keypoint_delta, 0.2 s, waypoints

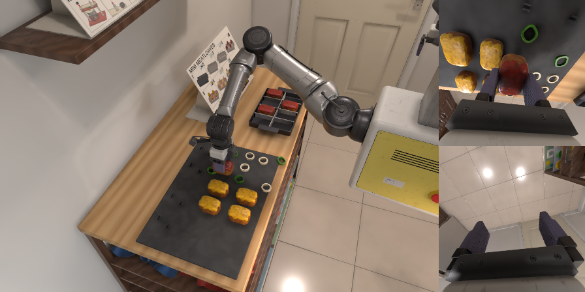R 801 693 1138, 0 100 0, -88 0 47, 94. L -31 877 771, 0 100 0, 38 0 92, 48. Base. Camera 992, -3 72 70, 100 5 0

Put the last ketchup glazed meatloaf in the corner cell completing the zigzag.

L527499548500500495502500504 B500500500
